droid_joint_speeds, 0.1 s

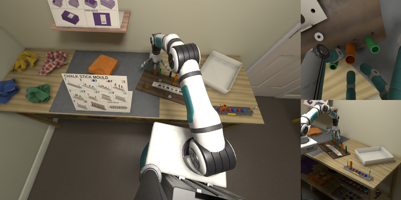R joints -26 66 57 0 57 20, 693 304 103, 0 0 -100, 100 9 0, 37, tips 0 -27 146, 113 -36 129, 15 22 147, -15 21 147, -113 -37 129. Torso joints 770. Base. Head 12 64. Camera 4 202 895, 43 9 -90, 21 -98 0

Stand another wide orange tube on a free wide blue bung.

[0.00, 0.00, 0.00, 0.00, 0.00, 0.00, 0.77, 0.000, 0.000, 0.000, 0.000, 0.000, 0.000, 0.000, 0.000, 0.000, 0.000, 0.000, 0.000, 0.000, 0.000, 0.000, 0.000, 0.000, 0.000, 0.00, 0.00, 0.00]
